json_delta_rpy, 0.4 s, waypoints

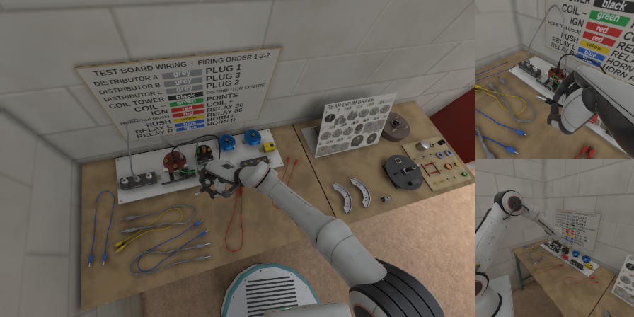R 626 377 147, -25 38 -89, 87 49 -4, 0, tips 24 52 154, 27 80 156, 9 64 89, -14 61 79, -31 59 73. Base. Camera 360 365 989, 43 -14 -89, -9 -99 11

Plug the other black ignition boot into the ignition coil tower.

{"arm": {"position": {"x": 1.7, "y": -4.1, "z": 38.4}, "rotation": {"roll": 6.6, "pitch": 17.2, "yaw": -17.9}, "thumb": {"thumb_x": 3.5, "thumb_y": 20.2, "thumb_z": -10.1}, "index": {"index_x": 3.3, "index_y": -19.3, "index_z": -11.3}, "middle": {"middle_x": 0.0, "middle_y": -0.9, "middle_z": 0.7}, "ring": {"ring_x": -0.2, "ring_y": 0.4, "ring_z": -0.7}, "little": {"little_x": 0.8, "little_y": -0.6, "little_z": 0.8}}, "base": {"forward": -0.1, "left": 0.1, "turn_left": 0.0}}
